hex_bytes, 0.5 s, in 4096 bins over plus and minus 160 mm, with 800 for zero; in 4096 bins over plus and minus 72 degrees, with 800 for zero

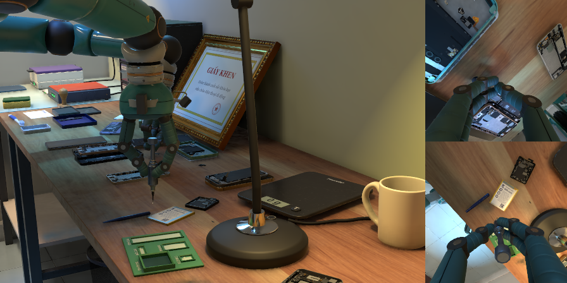R -113 285 951, 0 100 0, 100 0 -10, 4, tips 0 -10 145, 12 10 146, -12 12 146. L -161 357 1396, -20 95 -23, -34 -29 -90, 0, tips 0 6 145, 12 -4 146, -12 -3 146. Base. Camera 391, -1 25 97, 100 2 0

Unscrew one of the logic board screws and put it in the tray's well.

4B48B080780480CA35FFF800800800800800800800800800800800800800800800FFF800800800800800800800800800800800800
